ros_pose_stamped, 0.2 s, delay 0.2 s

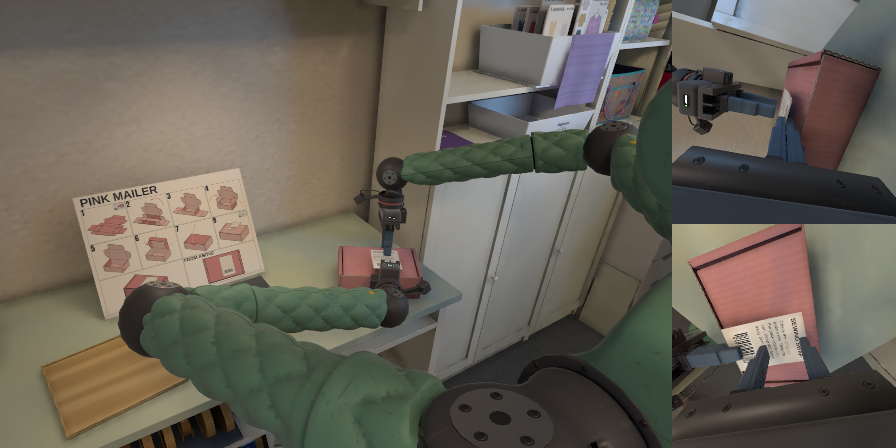R 868 -146 98, -14 7 -99, 89 -42 -16, 43. L 796 -110 84, 85 -50 -16, -14 8 -99, 0. Base. Camera -66 473 782, 78 -39 -49, -42 -91 4
right_pose: {position: {x: 0.8679, y: -0.1456, z: 0.0978}, orientation: {x: -0.841, y: -0.536, z: 0.042, w: 0.070}}
right_gripper: {position: 0.0431}
left_pose: {position: {x: 0.7958, y: -0.1099, z: 0.0844}, orientation: {x: -0.379, y: 0.661, z: -0.564, w: 0.318}}
left_gripper: {position: 0.0000}
base: {forward: 0.0000, left: 0.0000, turn_left: 0.000}

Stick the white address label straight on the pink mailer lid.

right_pose: {position: {x: 0.8681, y: -0.1458, z: 0.0848}, orientation: {x: -0.841, y: -0.536, z: 0.041, w: 0.069}}
left_pose: {position: {x: 0.7954, y: -0.1101, z: 0.0848}, orientation: {x: -0.379, y: 0.662, z: -0.564, w: 0.318}}
left_gripper: {position: 0.0002}
base: {forward: 0.0001, left: 0.0000, turn_left: 0.000}
